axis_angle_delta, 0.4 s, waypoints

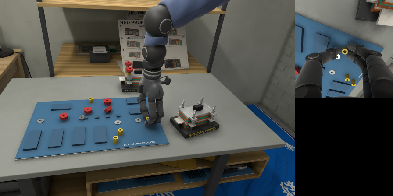R 675 -129 33, 1 0 -100, -99 13 -1, 20, tips 0 -22 177, 15 20 178, -15 20 178. Base. Camera 170 296 522, 66 -54 -52, -60 -80 7

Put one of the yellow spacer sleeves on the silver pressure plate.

position: 0.0 0.0 0.0; rotation: 0.00 -0.99 -0.11 0.2; gripper: 1.0; thumb: 0.0 0.6 0.0; index: 0.0 -0.4 0.0; middle: 0.0 -0.4 0.0
base: 0.0 0.0 0.0
